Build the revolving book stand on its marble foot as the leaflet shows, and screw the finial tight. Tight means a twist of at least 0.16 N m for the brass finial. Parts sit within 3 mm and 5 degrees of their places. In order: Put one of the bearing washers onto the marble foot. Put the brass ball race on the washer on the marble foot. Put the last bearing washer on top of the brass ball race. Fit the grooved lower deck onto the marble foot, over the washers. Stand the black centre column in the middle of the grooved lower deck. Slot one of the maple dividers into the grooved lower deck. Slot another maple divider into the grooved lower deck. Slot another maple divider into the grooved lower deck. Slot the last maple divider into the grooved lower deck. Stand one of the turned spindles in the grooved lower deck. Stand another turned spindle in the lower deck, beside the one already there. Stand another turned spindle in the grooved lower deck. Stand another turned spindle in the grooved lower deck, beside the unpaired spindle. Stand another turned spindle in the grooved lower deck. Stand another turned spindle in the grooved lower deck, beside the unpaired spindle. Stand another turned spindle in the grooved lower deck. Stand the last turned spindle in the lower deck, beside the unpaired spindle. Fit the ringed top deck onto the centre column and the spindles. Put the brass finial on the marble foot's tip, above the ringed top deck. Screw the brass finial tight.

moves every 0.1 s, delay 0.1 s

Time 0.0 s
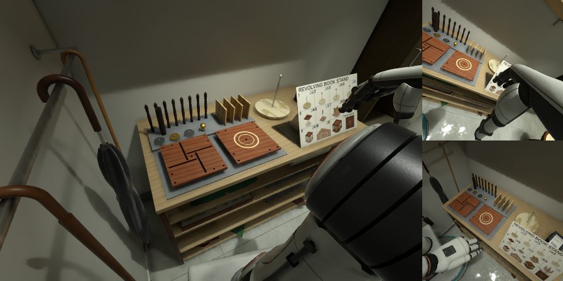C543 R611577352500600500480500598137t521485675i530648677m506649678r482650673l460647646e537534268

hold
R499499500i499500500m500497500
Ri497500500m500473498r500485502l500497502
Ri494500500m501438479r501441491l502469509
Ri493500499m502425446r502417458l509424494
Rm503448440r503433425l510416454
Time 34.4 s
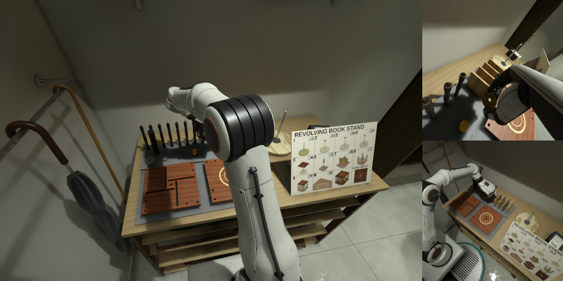C543 R499648419497600506593501537041t521535676i534598678m509597677r486560580l469559573e513548310

R551484508500504499500
R551484508501503499500
R551484508501503499500
R552483508500504499500
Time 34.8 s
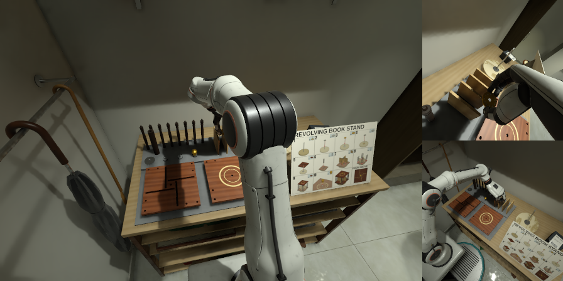C543 R522641423497600506595500533041t521535676i534598678m509597677r486560580l469559573e521546308

R550484508500504499500
R550484508501504499500
R551484508501503499500
R551484508500503499500
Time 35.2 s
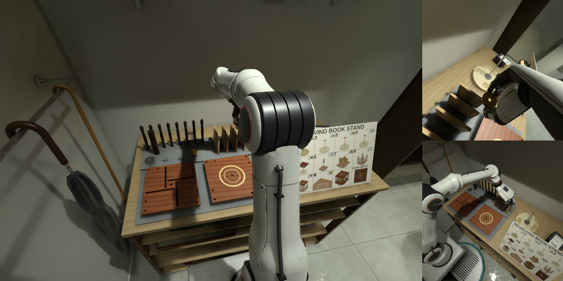C543 R544635427498600506596500527041t521535676i534598678m509597677r486560580l469559573e528546309

R551484508500503499500
R551484508501503499500
R551484508501503499500
R550484508
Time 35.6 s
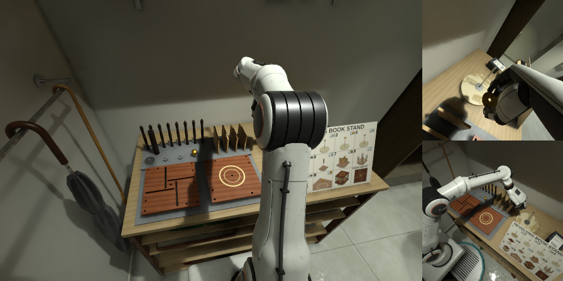C543 R566628431498600506597501523041t521535676i534598678m509597677r486560580l469559573e534547312

R550484508501502499500
R548484506501502499500
R543486505
R534489503501501499500
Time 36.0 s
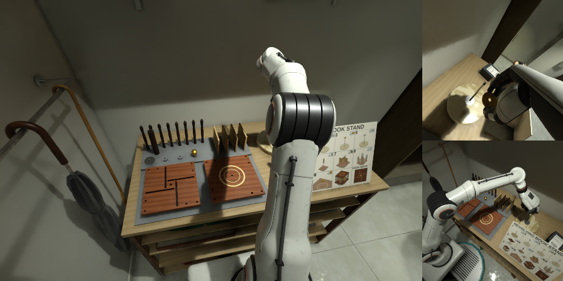C543 R588621435498600506598500521041t521535676i534598678m509597677r486560580l469559573e541551317

R524492501
R511496500
hold
hold
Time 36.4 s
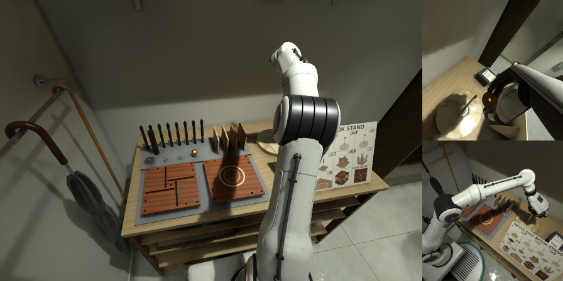C543 R599619436498600507598500520041t521535676i534598678m509597677r486560580l469559573e545553319

R499498499
hold
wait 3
R499499498
R498499498
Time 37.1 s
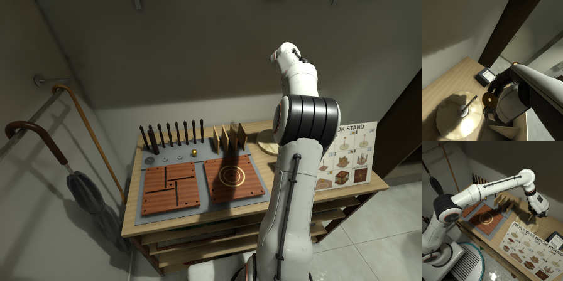C543 R599618436499600507598500520041t521535676i534598678m509597677r486560580l469559573e545553319

hold
hold
hold
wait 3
R497499508
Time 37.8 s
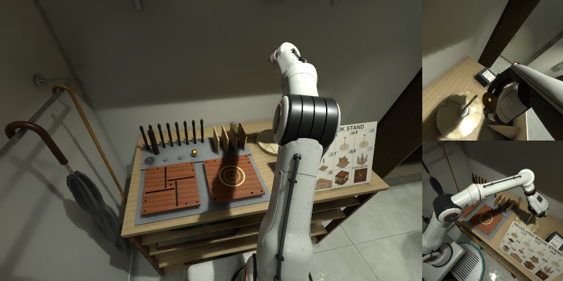C543 R598618436499600507598500520041t521535676i534598678m509597677r486560580l469559573e545553319

R495500518
R494502522
R495503519
R497503511
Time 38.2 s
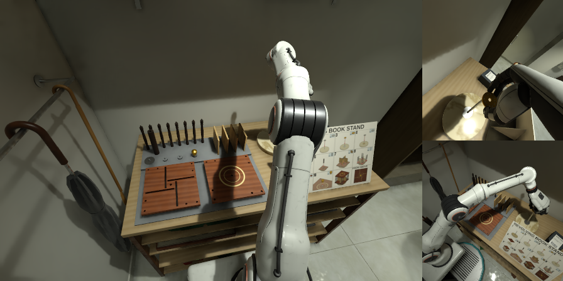C543 R596619443499600506598500520041t521535676i534598678m509597677r486560580l469559573e545558325

R499504504
R500504500
R500505499
R500505499
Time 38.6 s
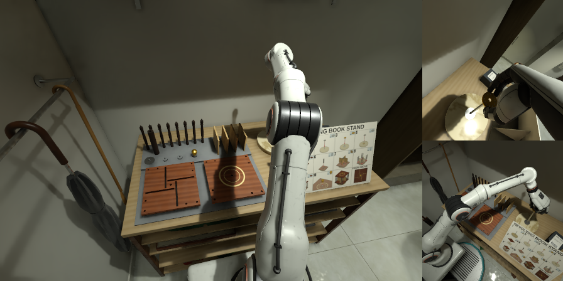C543 R596622446499600507598500520041t521535676i534598678m509597677r486560580l469559573e545562328

R501505499
R500505499
R499505499
hold
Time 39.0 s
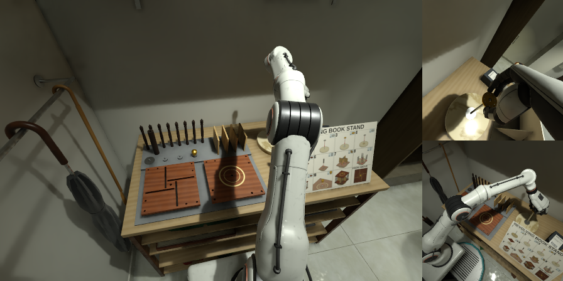C543 R596625446499600507598500520041t521535676i534598678m509597677r486560580l469559573e545562328

hold
hold
R500511497504500501500
R500526496508500502500
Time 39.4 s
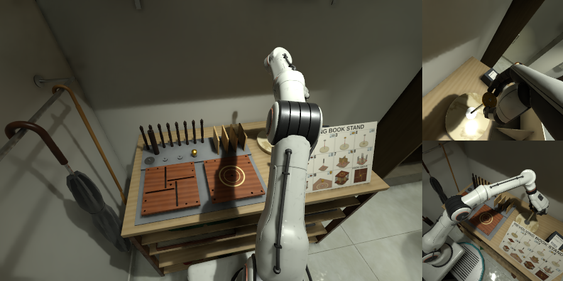C543 R596625446499600508598499520041t521535676i534598678m509597677r486560580l469559572e545562328

R500538495511500503500
R501546496512500502500t503517496i499491498m500496499r500501499
R501548496509501502500t499489503i501507503m500506503r500497514l502496512
R499548497505501501500t499484505i501509503m500506503
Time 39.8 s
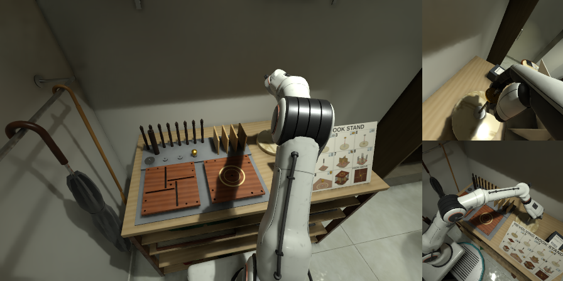C543 R596643446496597522598500520016t523552673i533588676m509589675r486560580l469559573e546556322

R499549498t499485504i501508502l501498509
R499550498501500500500t500495501i500504500
R500535498t500500499i500501500
R500515498t500502499i500498500
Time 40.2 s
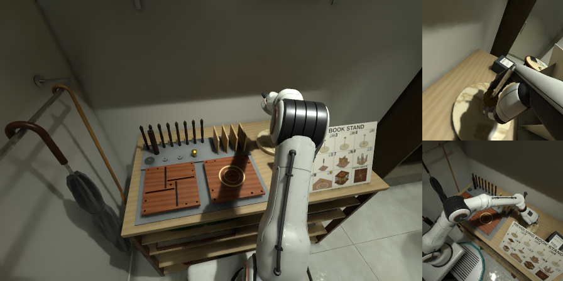C543 R596664445495597525598500520041t521535677i534599679m509595678r486557594l470555584e547560326

hold
Ri500497499
R500499499i499496499
R499502499
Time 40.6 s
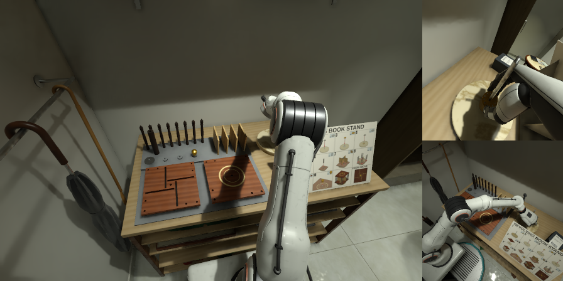C543 R596666445495597525598500519040t521537677i534599679m509596678r486557594l470555584e547561327

R499510499i499495499
R499518499t500501500i499494499
R499520499t500503500
R499513499t500501500i500497499
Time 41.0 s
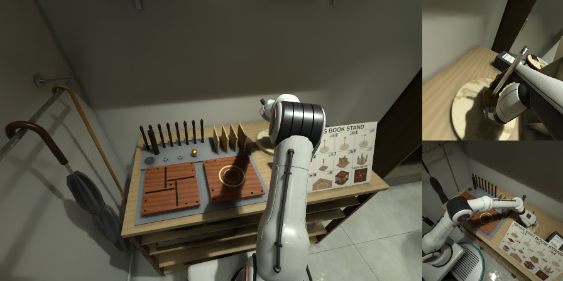C543 R596672445495597525598500519037t521537677i533594678m509596678r486557594l470555584e548563329

R499505499i500499499
hold
hold
Ri500501501
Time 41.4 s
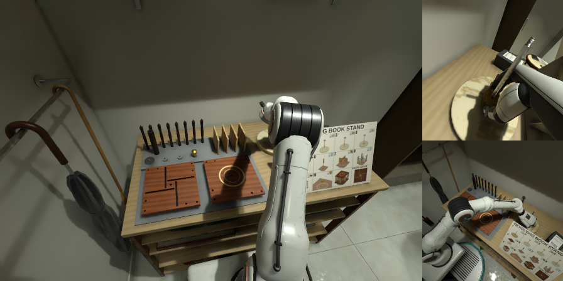C543 R596674446496597526598499519037t521537677i533593677m509596678r486557594l470555584e548564330

Rt500496500i500505501m500504500
Rt500491500i500511501m500509500
Rm500510500
Rt500496500i500505500m500510500
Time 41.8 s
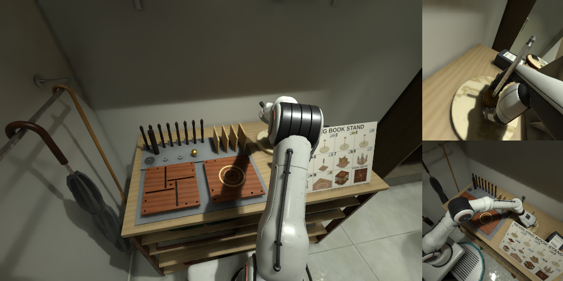C543 R596674446496597525598499519049t521531677i533602678m509600677r486557594l470555584e548564330

hold
Rm500505501
hold
Rm500502501
Rm500501501
hold
Rm500500502
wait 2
R500500499m500500501
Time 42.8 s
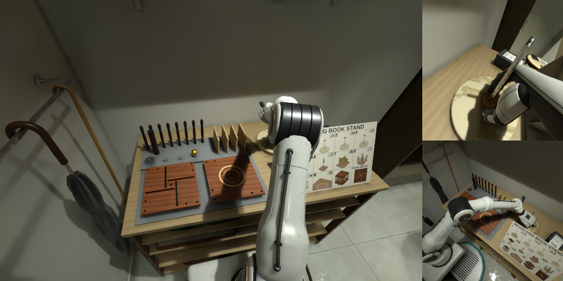C543 R596674446496597525598499519055t521529677i533604678m509605679r486557594l470555584e548564330

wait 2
R500493495m500501500
R501486490
R503482482m500499499
R504484476
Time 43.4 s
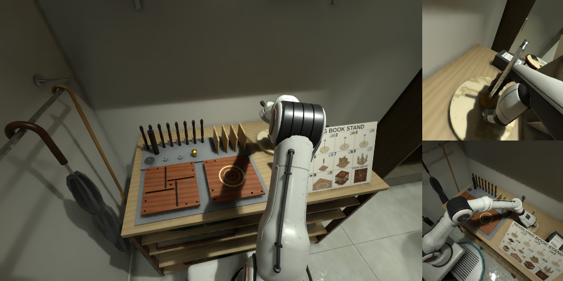C543 R596672444496597525598499519055t521529677i533604678m509606679r486557594l470555584e547561328

R503483483
R500479495
R497472501499499500500
R495464500
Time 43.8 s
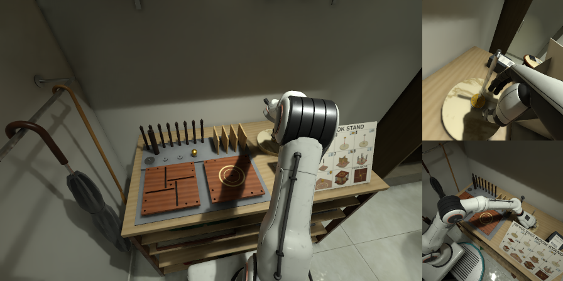C543 R597664437495596526598499519054t521529677i533604678m509604678r486557594l470555584e547555321

R493456497
R489457493499499500500
R484465488499498499500
R479474484499498499500
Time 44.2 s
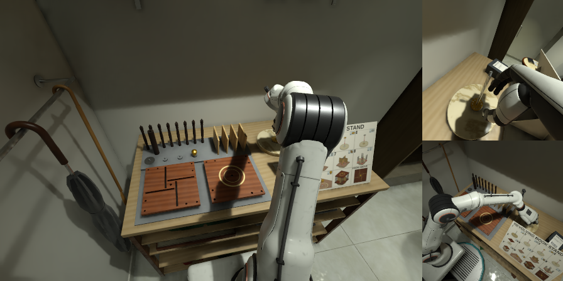C543 R594647436495597525598499520054t521529677i533604678m509604678r486557594l470555584e544550315

R473481481499497500500
R470485481498496501500
R474489484
R482492488
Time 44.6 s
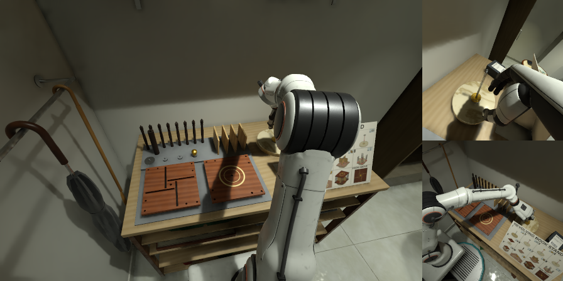C543 R583638429495597524597499525054t521529677i533604678m509604678r486557594l470555584e540543305

R491496493499499500500
R497499497
hold
hold
